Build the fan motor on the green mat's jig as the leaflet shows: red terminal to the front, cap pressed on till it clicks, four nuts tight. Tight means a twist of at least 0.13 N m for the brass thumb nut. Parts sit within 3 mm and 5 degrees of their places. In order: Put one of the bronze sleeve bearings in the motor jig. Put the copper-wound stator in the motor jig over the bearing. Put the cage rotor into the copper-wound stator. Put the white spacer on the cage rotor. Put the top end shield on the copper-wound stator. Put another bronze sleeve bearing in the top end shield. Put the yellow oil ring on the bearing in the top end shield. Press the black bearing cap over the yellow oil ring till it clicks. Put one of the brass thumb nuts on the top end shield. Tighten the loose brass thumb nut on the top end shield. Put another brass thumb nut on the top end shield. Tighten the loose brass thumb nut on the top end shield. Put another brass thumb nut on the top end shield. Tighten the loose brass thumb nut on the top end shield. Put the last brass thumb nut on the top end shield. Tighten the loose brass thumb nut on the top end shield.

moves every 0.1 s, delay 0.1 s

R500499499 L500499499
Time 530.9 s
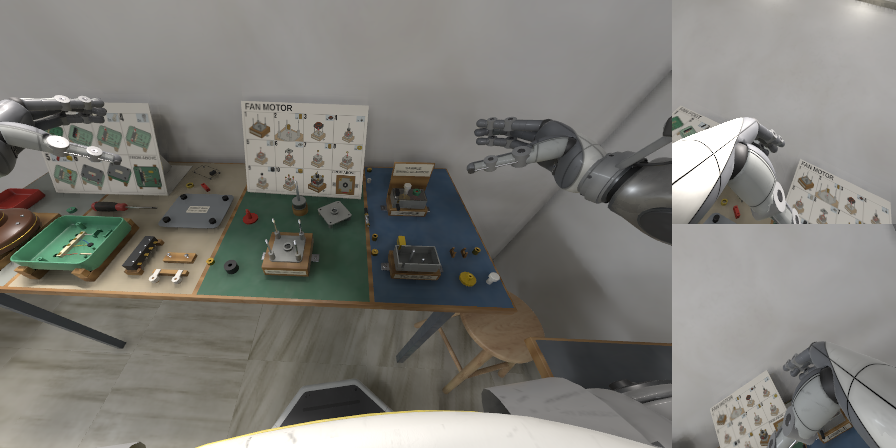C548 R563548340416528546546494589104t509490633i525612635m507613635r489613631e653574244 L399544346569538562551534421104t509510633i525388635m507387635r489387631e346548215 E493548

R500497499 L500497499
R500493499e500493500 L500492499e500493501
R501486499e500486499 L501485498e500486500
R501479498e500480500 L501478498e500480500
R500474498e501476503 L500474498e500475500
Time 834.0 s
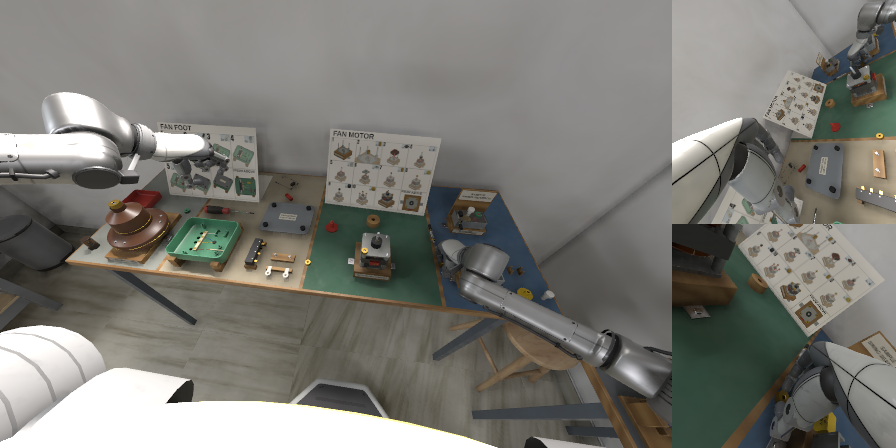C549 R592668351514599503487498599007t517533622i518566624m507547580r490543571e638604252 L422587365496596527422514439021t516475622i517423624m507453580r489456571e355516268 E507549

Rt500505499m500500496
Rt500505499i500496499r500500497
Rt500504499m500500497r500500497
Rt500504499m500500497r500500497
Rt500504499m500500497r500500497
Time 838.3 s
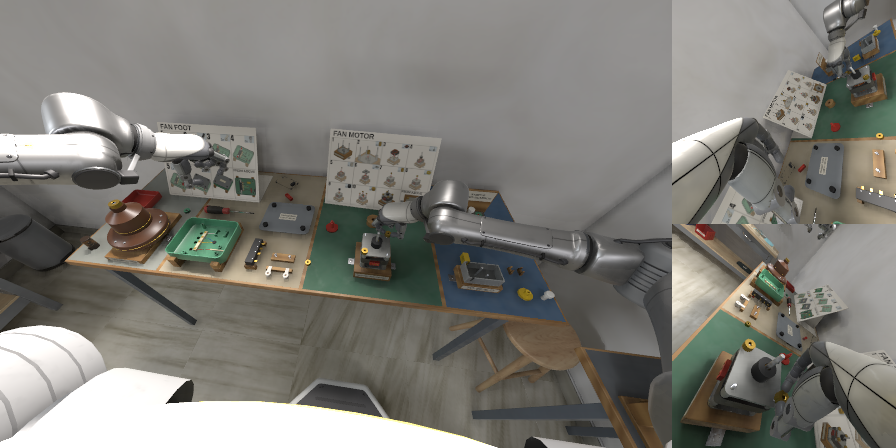C549 R541638361505599514411498546006t517535622i518565623m507548570r489545562e631578290 L422587365496596527422514439021t516475622i517423624m507453580r489456571e356516268 E507549

R501502499500506500500
R501501499500511500500t500504499r500501499
R500501499500516500500t500504499
R500501498500518500500t500504499
R500500499501519500500t500504499
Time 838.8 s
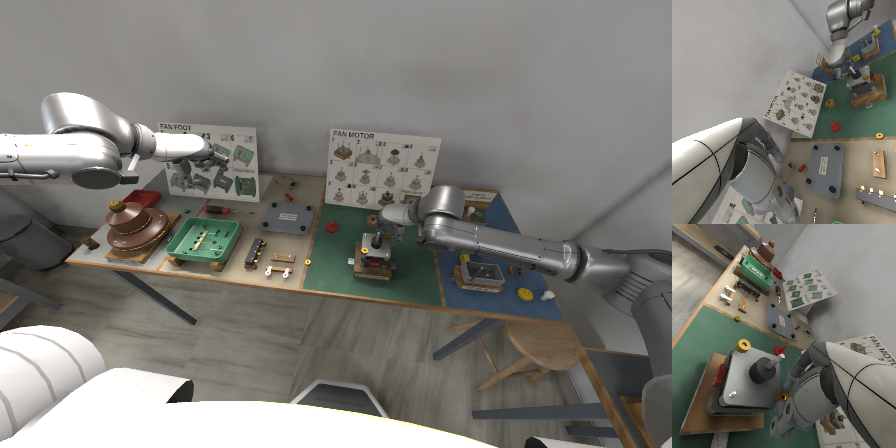C549 R541639360508599512423499564006t517535622i518565624m507548569r489546561e629585288 L422587365496596527422514439021t516475622i517423624m507453580r489456571e356516268 E507549

R501499499501519500500t500504499
R500499499501517500500t500504499
R501500499500511500500t500504499
Rt500504499
Rt500505499
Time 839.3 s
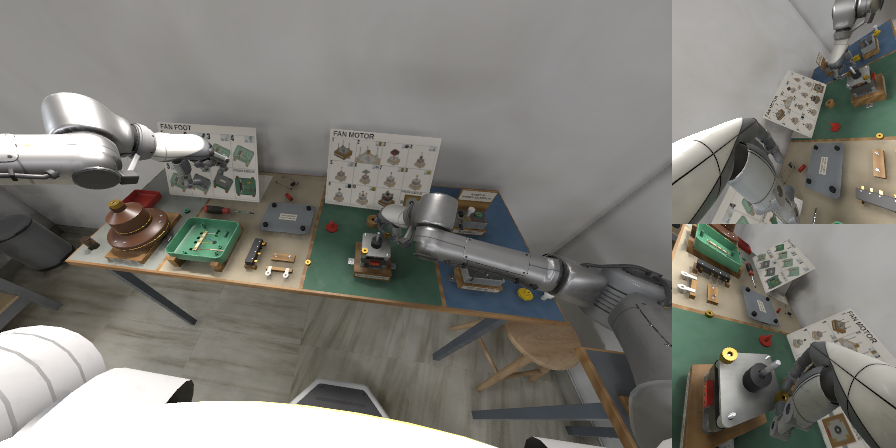C549 R542639361510599510440498580006t517535622i518565624m507548570r489546561e626592287 L422587365496596527422514439021t516475622i517423624m507453580r489456571e356516268 E507549

Rt500504499
Rt500504499
Rt500504498
Rt500504499
Rt500504499
Rt500504499
R501500498t500504499
Rt500504499
Rt500504499
Rt499504499
Rt499504499
Rt499502499i500498499
Rt500499500i500499500
Ri500501500
Rt500499500
Rt500499500i500501500
Rt500498500i500501500
Rt500499500
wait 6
R499498498497500503500
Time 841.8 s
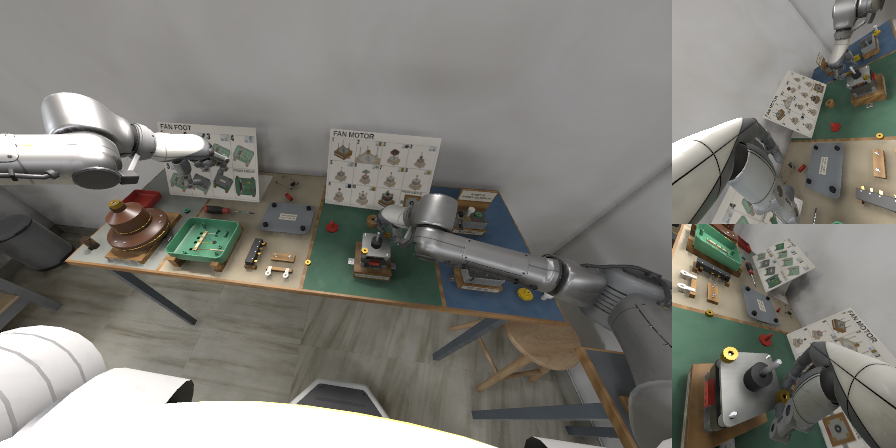C549 R542639360511599510440498580009t517532622i518568624m507548569r489546561e626592287 L422587365496596527422514439021t516475622i517423624m507453580r489456571e356516268 E507549

R498498497495500506500
R497499496493500508500i500501500m500500502r500499501
R498499495493500507500m500499506r500498505
R501499491496500505500m500500507r500499506
R506499489m499500506r500499506
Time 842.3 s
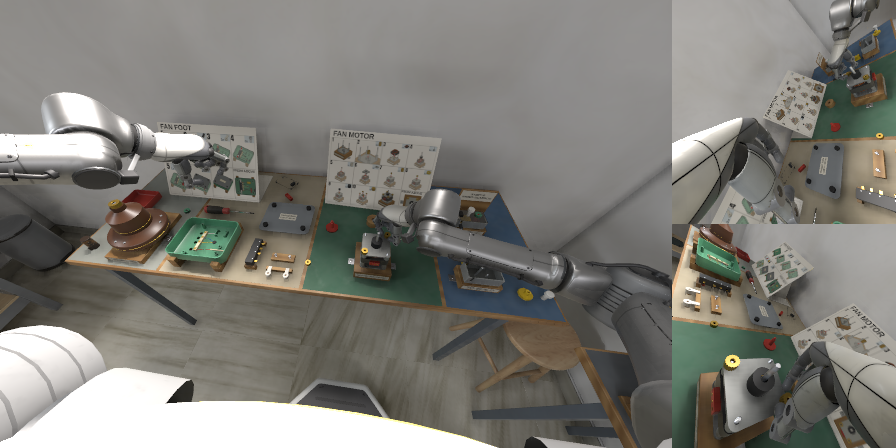C549 R540639358501600500440500580009t517532622i518569624m507547574r489544565e628591286 L422587365496596527422514439021t516475622i517423624m507453580r489456571e356516268 E507549

R515499499m499500504r500499505e510491494
R522499512m500500503
R514500523500500499500
R497501522i500493497
R480499506i500498499
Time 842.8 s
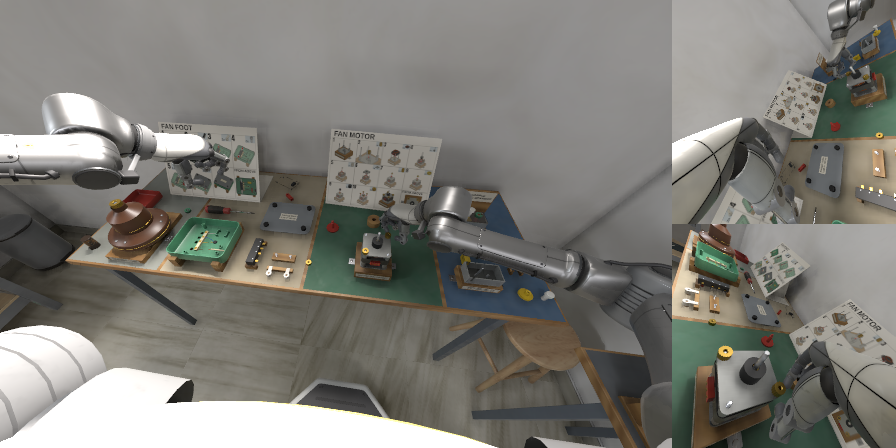C549 R545639363500600500439500580010t517532622i518570624m507547580r489543571e628588288 L422587365496596527422514439021t516475622i517423624m507453580r489456571e356516268 E507549

R476499487
R488499475
R505499475t501507499
R521499492
R525500510t500501500
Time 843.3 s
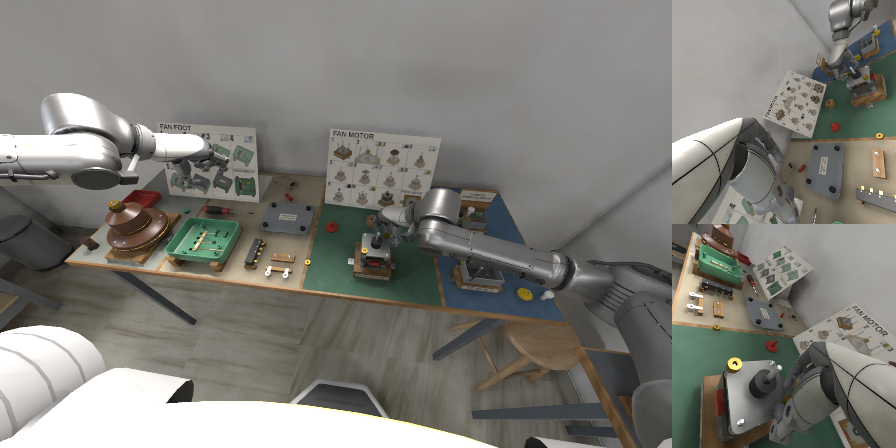C549 R541639356500600500439500579010t517532622i518569623m507547580r489543571e630590285 L422587365496596527422514439021t516475622i517423624m507453580r489456571e356516268 E507549

R515500524
R498501523
R480499506
R476498487
R488498474t500501500
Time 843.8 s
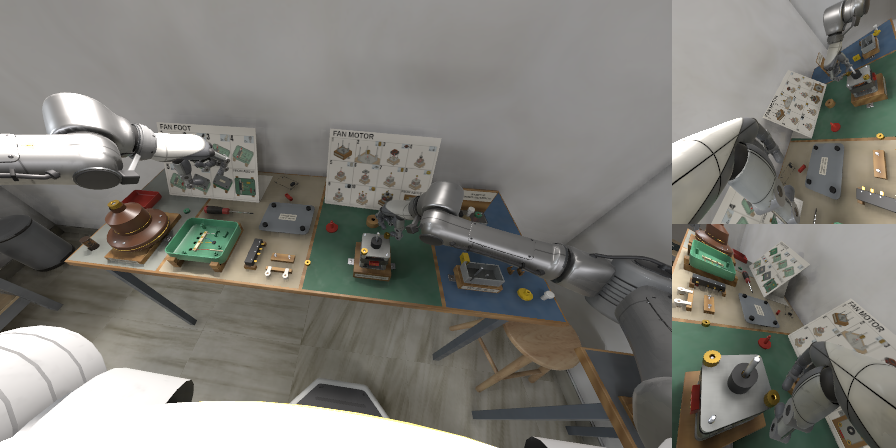C549 R541639363500600500440500580014t516528623i518569623m507547580r489543571e626590288 L422588365496596527422514439021t516475622i517423624m507453580r489456571e355516267 E507549

R504498475t501507499
R521500492
R525500511t500501500
R515501524i499499500
R498501523i499493499
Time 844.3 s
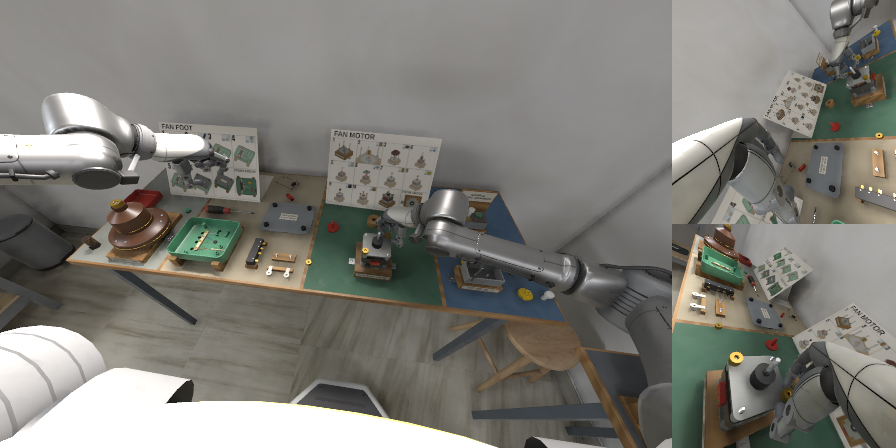C549 R546639360500600500439500579011t517533622i518573625m507547580r489543571e631588286 L423588366496596527422514439021t516475622i517423624m507453580r489456571e357516269 E507549

R481499506
R476498487i500499500e489508508
R488498475e501505495
R505498475t501507498e511500487
R521499492i500501500
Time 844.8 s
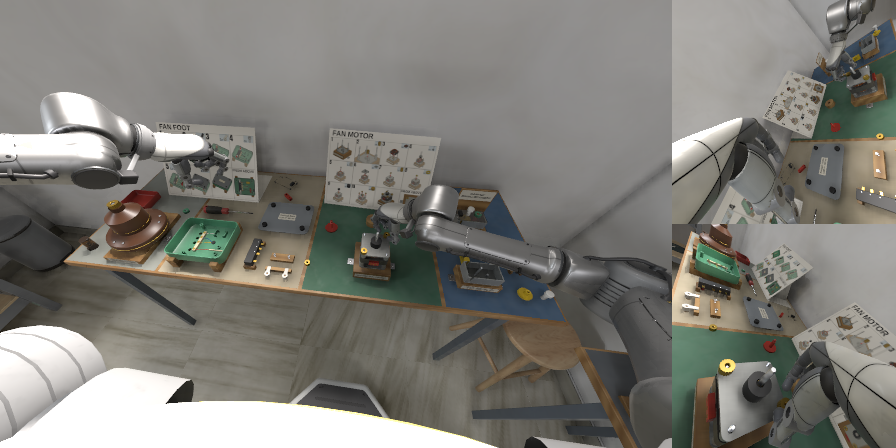C549 R539639358500600500439500579011t516531623i518569624m507547580r489543571e628590286 L422587365496596527422514439021t516475622i517423624m507453580r489456571e355516268 E507549

R525500511t500501500
R515500524
R497501523i500493498
R480500506i500497499
R476498487i500499500
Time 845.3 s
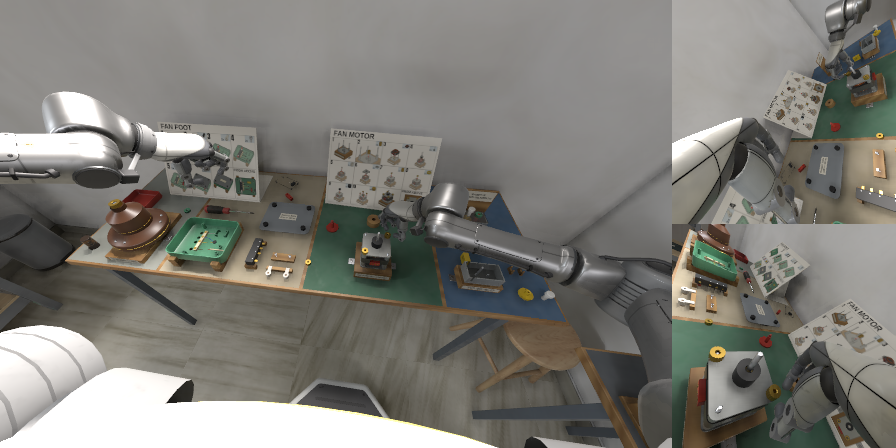C549 R542639364500600500439500580009t517533622i518569624m507547580r489543571e626588289 L422587365496596527422514439021t516475622i517423624m507453580r489456571e355516268 E507549

R488498474t500502499
R504498475t501507498
R521499492
R525500511
R515500524t500499500
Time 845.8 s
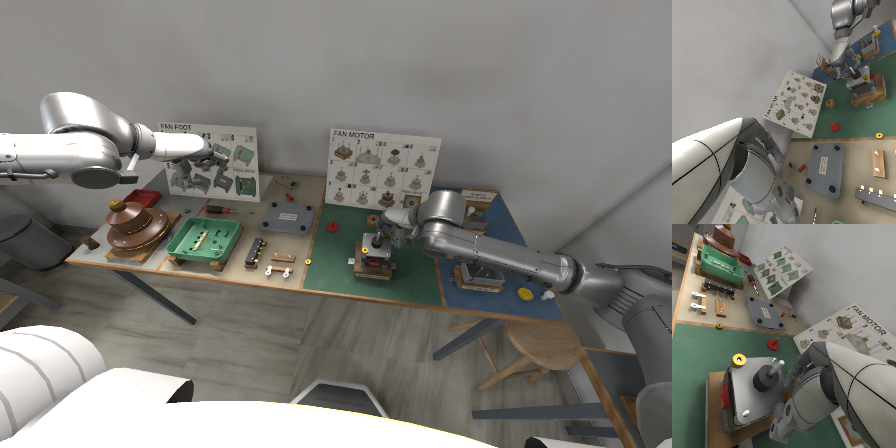C549 R543638358499600501439499579012t517533622i519574625m507547580r489543571e631588285 L422587365496596527422514439021t516475622i517423624m507453580r489456571e356516269 E507549

R497501523t500499500i500493497
R480499506i500498499
R476498487
R488498474
R505498475t501508499
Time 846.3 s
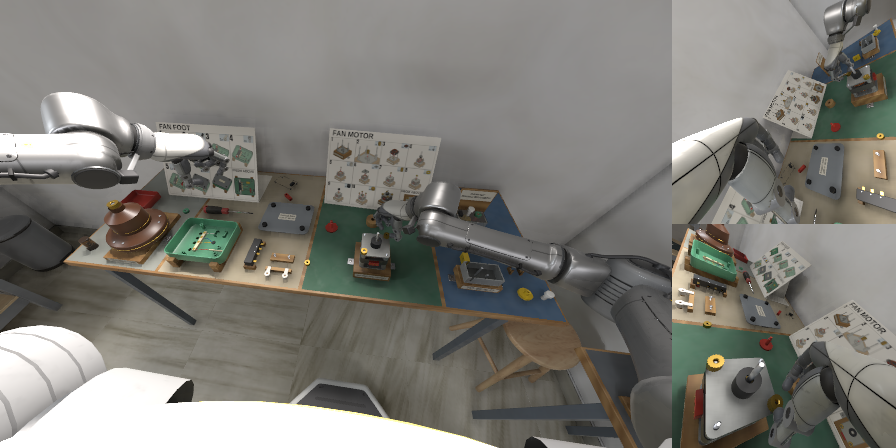C549 R538639361500600500439500579015t516527623i518569624m507547580r489543571e626590287 L422587365496596527422514439021t516475622i517423624m507453580r489456571e355516267 E507549

R521500492
R525500510t500501500e510486497
R515501524
R498501523
R480499506
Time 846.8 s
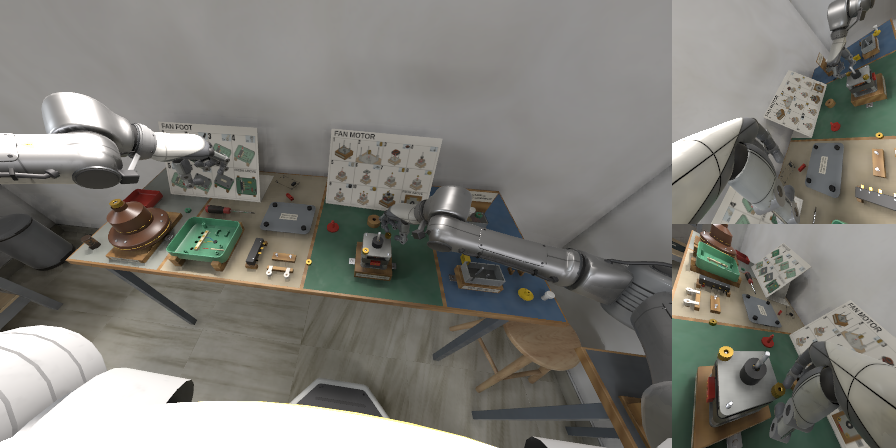C549 R545639363500600500439500579010t517533622i518570624m507547580r489543571e629587288 L422587366496596527422514439021t516475622i517423624m507453580r489456571e356516268 E507549

R476498487
R488498474
R504499474t501507499
R521499492
R525500511t500501500
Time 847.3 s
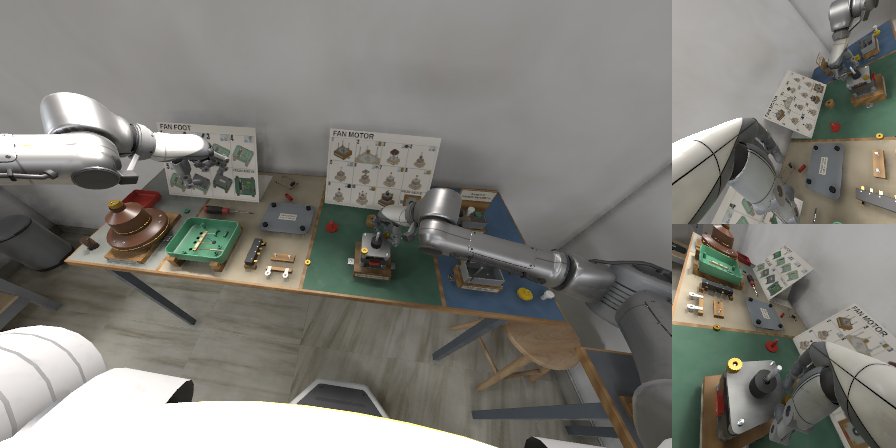C549 R541639356500600500439500579010t517532622i518570624m507547580r489543571e630589285 L422587365496596527422514439021t516475622i517423624m507453580r489456571e356516268 E507549

R515500524
R498501523
R480500506
R474498489
R480498484
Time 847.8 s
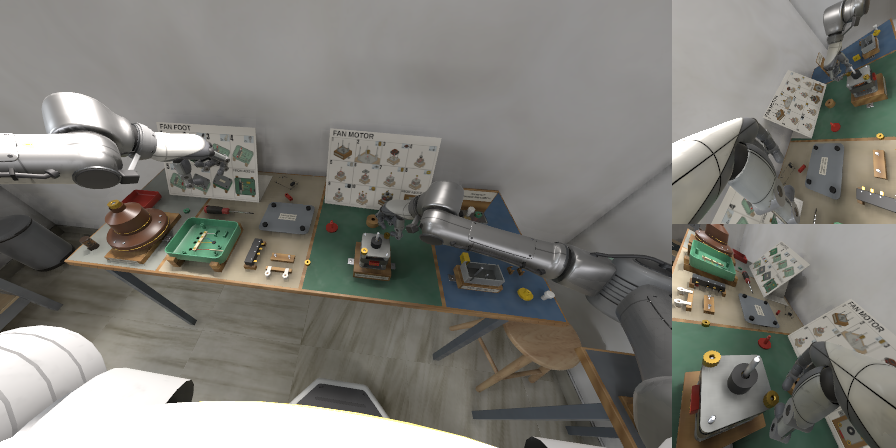C549 R541639363500600500440500580014t516528623i518569624m507547580r489543571e626589289 L422587365496596527422514439021t516475622i517423624m507453580r489456571e355516267 E507549

hold
Rt501507498
Rt501505499
R502500499
R509500490t501505499
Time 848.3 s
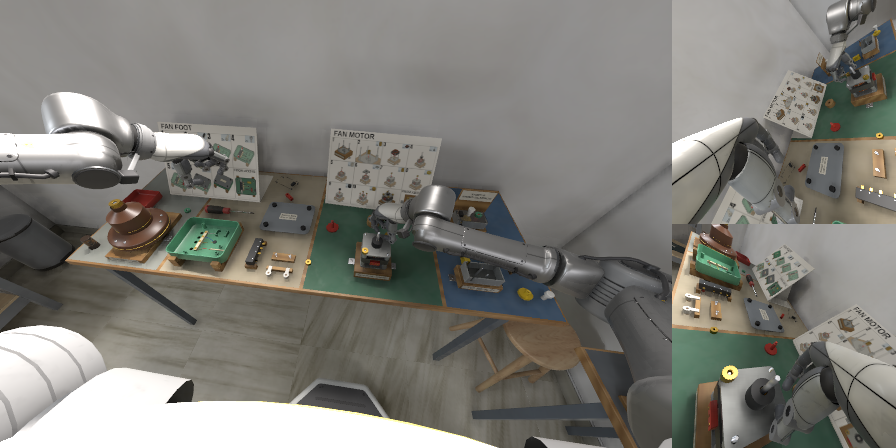C549 R537639361500600500439500580011t516531622i518569624m507547580r489543571e625591290 L422587365496596527422514439021t516475622i517423624m507453580r489456571e356516268 E507549

R516500484
R523500494t500501500
R524499510t500498501
R514500520t500497501
R497500519i500494498
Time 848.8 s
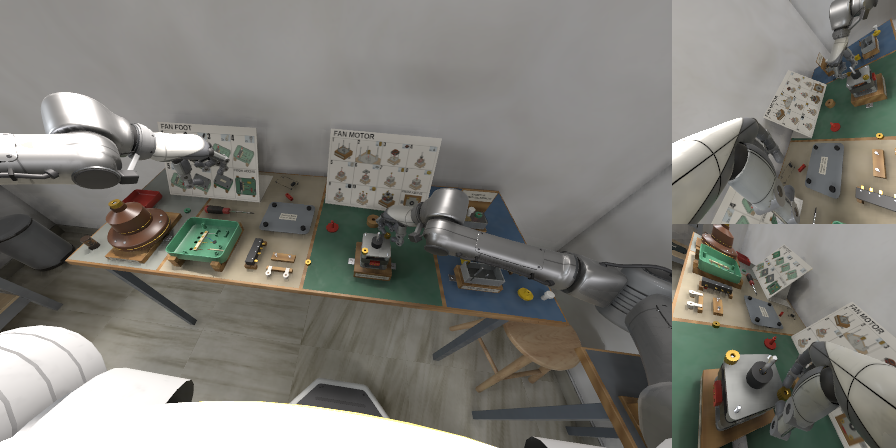C549 R545639361500600500439500580009t517534622i518572624m507547580r489543571e630588286 L422587365496596527422514439021t516475622i517423624m507453580r489456571e356516268 E507549

R481499504i500498500e486503514
R477499487t500499500i500499500
R488499476i500501500
R503499478t501506499
R520499494
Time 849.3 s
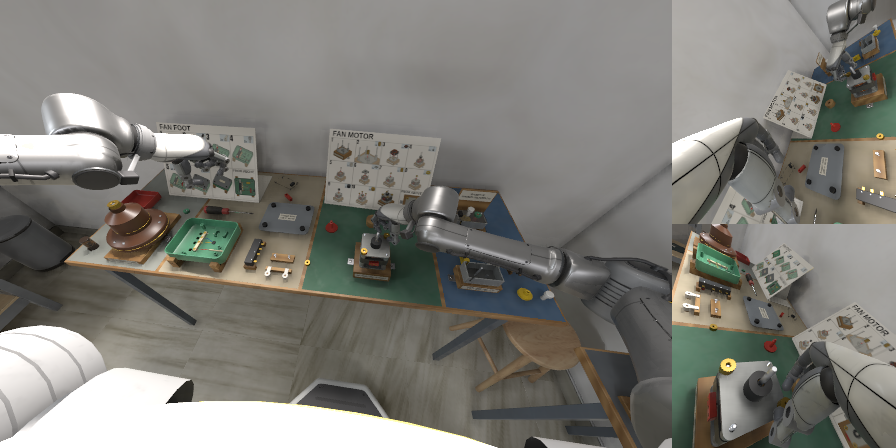C549 R539639358500600500439500579011t516531623i518569624m507547580r489543571e628590286 L422588365496596527422514439021t516475622i517423624m507453580r489456571e355516268 E507549

R525500511
R514500522i499497500
R498501520i500494499
R481499504
R476498486
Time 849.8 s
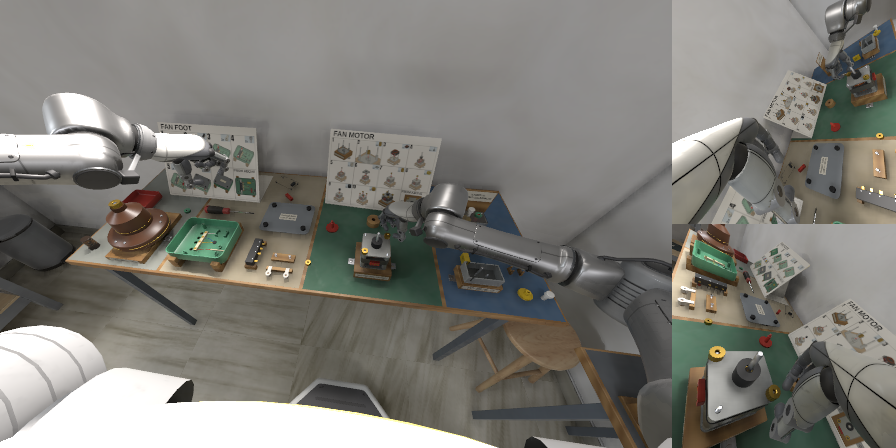C549 R543640364500600500439500580009t517533622i518569624m507547580r489543571e627588288 L422588365496596527422514439021t516475622i517423624m507453580r489456571e355516268 E507549

R488498476i500500499
R504498478t501506498i500501500
R520499494
R524500511
R514501522i500498499
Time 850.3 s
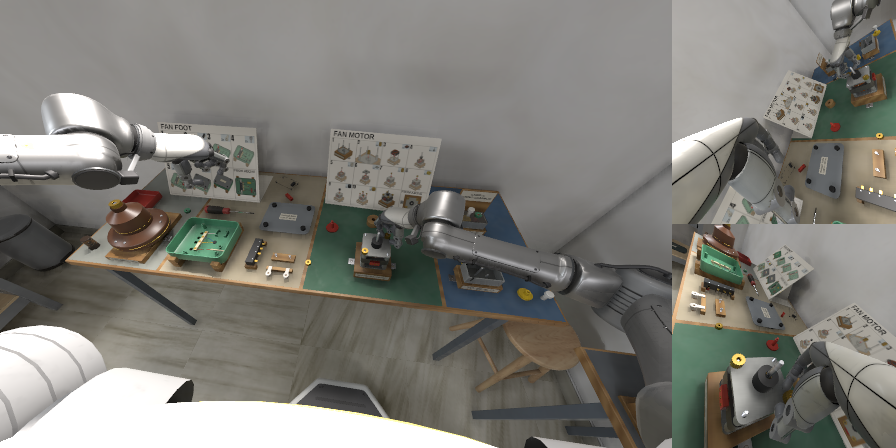C549 R543639358500600501439499579012t517533622i518574625m507547580r489543571e631588285 L422587365496596527422514439021t516475622i517423624m507453580r489456571e356516269 E507549

R498501520t500499501i500494499
R482499504i500498500
R477498486
R488498476e501505496
R504499478t501506499e509499490
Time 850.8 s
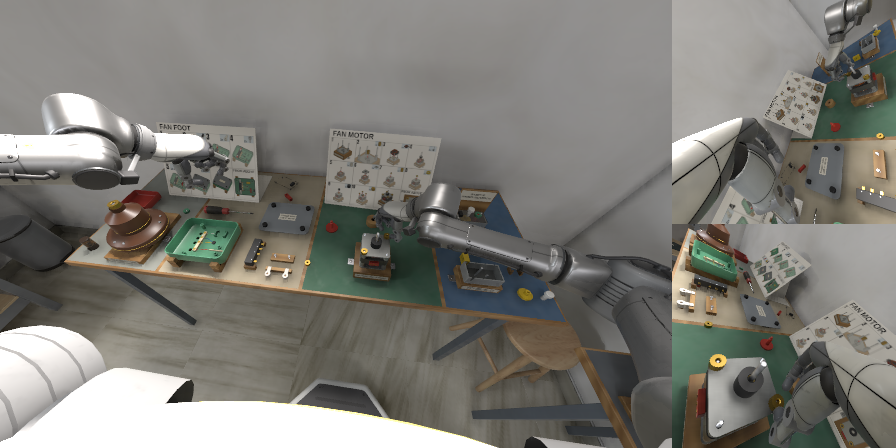C549 R538639360500600500439500579014t516528623i518569624m507547580r489543571e626590288 L422587365496596527422514439021t516475622i517423624m507453580r489456571e355516267 E507549

R520500494
R525500511
R515500522
R498500520i500494498
R481499504i500498499
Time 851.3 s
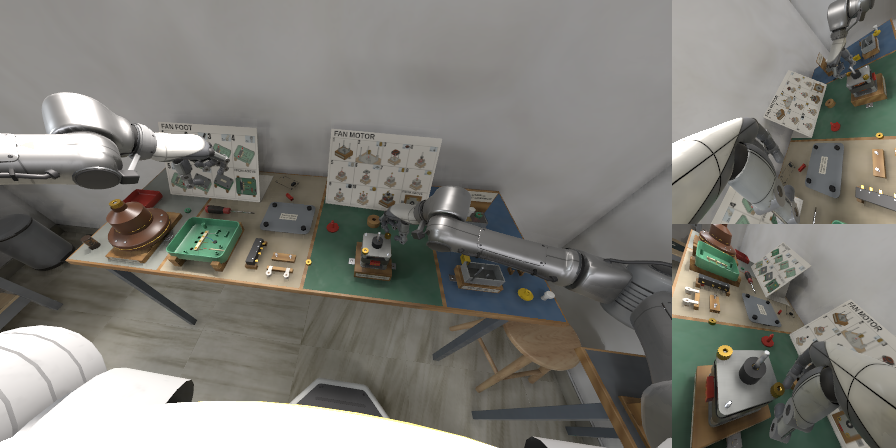C549 R545639363500600500439500579010t517533623i518570624m507547580r489543571e629587288 L422587365496596527422514439021t516475622i517423624m507453580r489456571e356516268 E507549

R476498487
R488499476t500501499
R504498478t501506498
R520499494
R524500511t500501500
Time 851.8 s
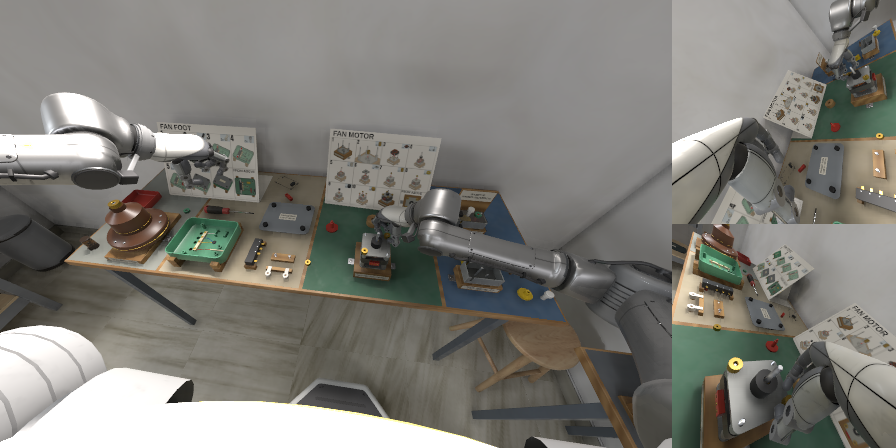C549 R541639357500600500439500580010t517532622i518569624m507547580r489543571e630589285 L422587365496596527422514439021t516475622i517423624m507453580r489456571e356516268 E507549

R515500523i499499500
R499502520i500496499
R482500504
R477498487
R488498476
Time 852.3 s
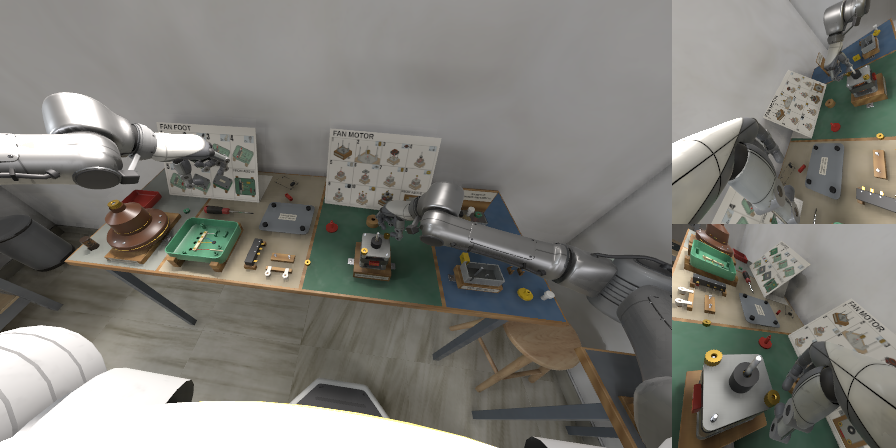C549 R541639363500600500440500580014t516528623i518569623m507547580r489543571e626589288 L422587365496596527422514439021t516475622i517423624m507453580r489456571e355516267 E507549

R503498477t501506499
R519499494
R524500512
R515501523t500499500e500489508
R502501522t500499500
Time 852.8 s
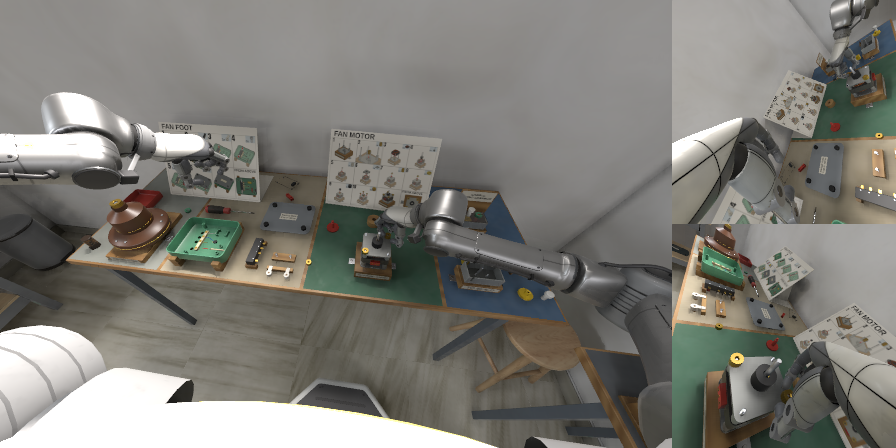C549 R545639361500600501439500579010t517533622i519571624m507547580r489543571e631587287 L423587366496596527422514439021t516475622i517423624m507453580r489456571e357516269 E507549

R483500505
R477498487
R488498476
R503498477t501506499
R519499494
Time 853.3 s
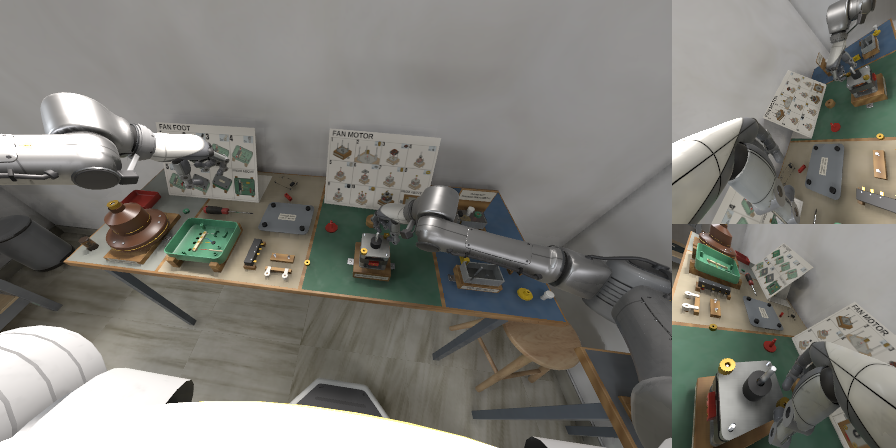C549 R539639358500600500439500580011t516531622i518569623m507547580r489543571e628589286 L422587365496596527422514439021t516475622i517423624m507453580r489456571e355516268 E507549

R525500511
R515501522
R499502520
R481500504
R475497488
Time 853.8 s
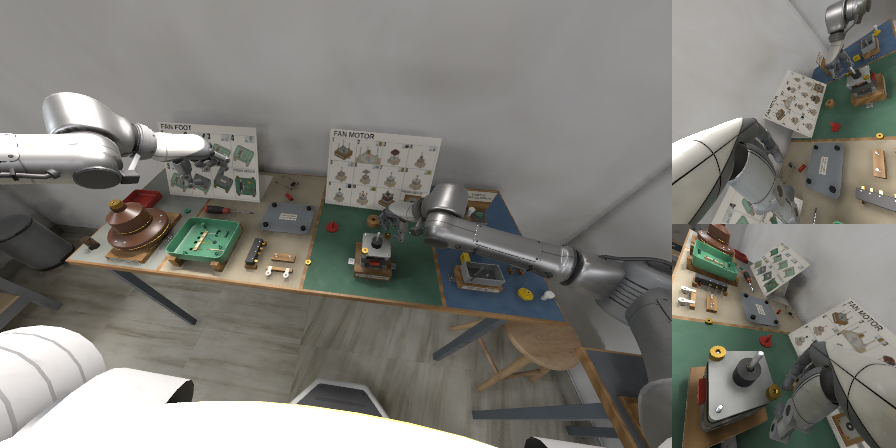C549 R543639364500600500439500580010t517532622i518569623m507547580r489543571e627588289 L422587365496596527422514439021t516475622i517423624m507453580r489456571e355516268 E507549

R481497485
Rt501507499
Rt501506499
Rt501502499
hold
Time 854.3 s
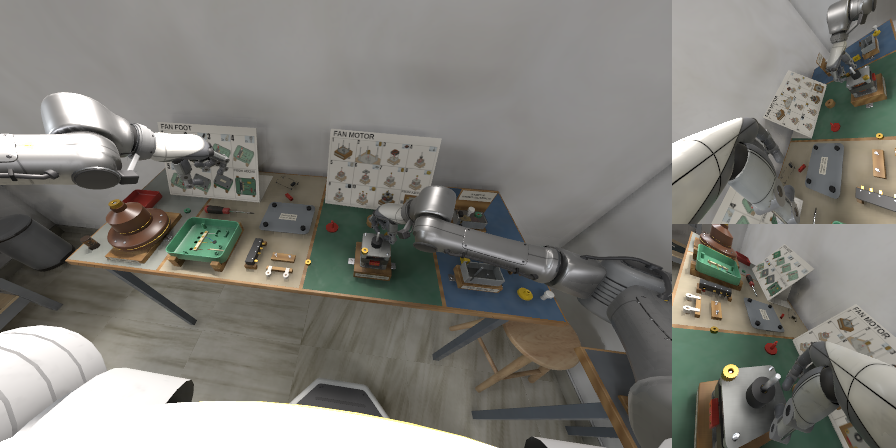C549 R537639361500600500439500580010t517532622i518569623m507547580r489543571e626590290 L422587365496596527422514439021t516475622i517423624m507453580r489456571e356516268 E507549

hold
R508500491
R515500485
R523500494
R525499510t500499500
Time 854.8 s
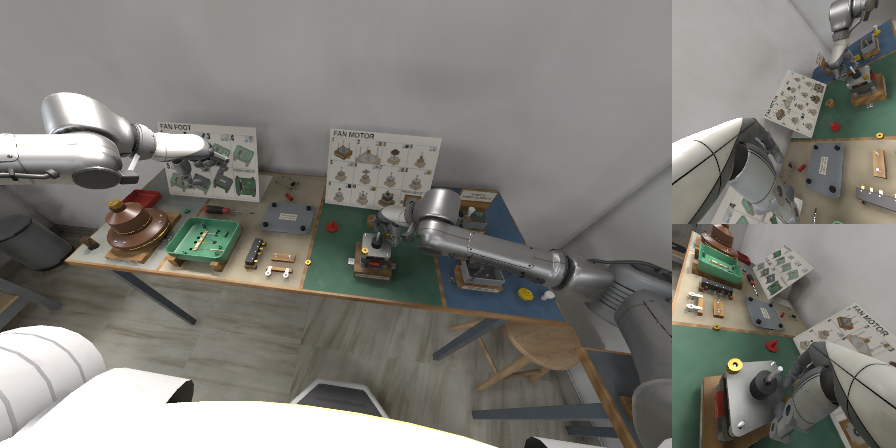C549 R541639357500600500439500580009t517533622i518569623m507547580r489543571e630589285 L422587365496596527422514439021t516475622i517423624m507453580r489456571e356516268 E507549

R514499521t500499501
R498501519
R481500504
R477499487
R488498477e501505496
